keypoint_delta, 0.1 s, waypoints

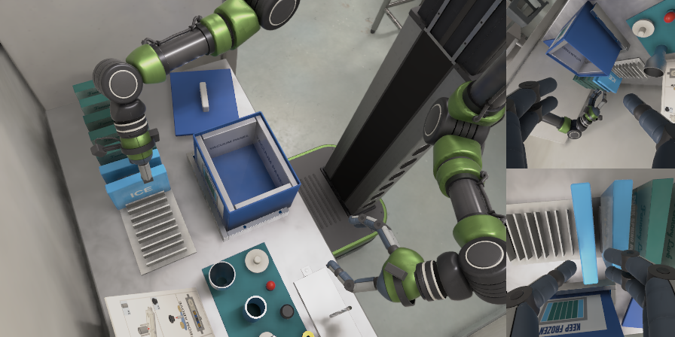R -182 811 403, -8 100 3, -43 -6 90, 31, tips 0 -25 146, 12 23 147, -12 24 147. L 237 700 202, -58 56 59, -47 36 -80, 74, tips 0 46 146, 12 -45 147, -12 -45 147. Base. Camera 1823, 8 89 45, 100 -9 0

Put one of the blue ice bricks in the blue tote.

R481506497504497490508503482t500500500i500500500m500500500 L501499500500501500501501500t500500500i500500500m500500500 B501500500
